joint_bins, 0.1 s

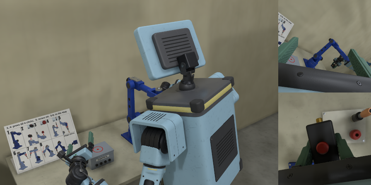R joints 57 63 -49 82 -129 94 112, 448 -571 203, -6 -36 -93, -99 15 0, 44. L joints 2 25 26 124 -67 54 -25, 406 301 417, 66 -72 19, -68 -47 56, 110. Torso joints 497. Base. Camera -490 1024 1133, 56 -73 -39, -80 -61 -1

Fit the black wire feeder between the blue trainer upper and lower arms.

138 129 130 132 132 134 111 78 128 128 128 128 128 128 128 255 128 128 128 128
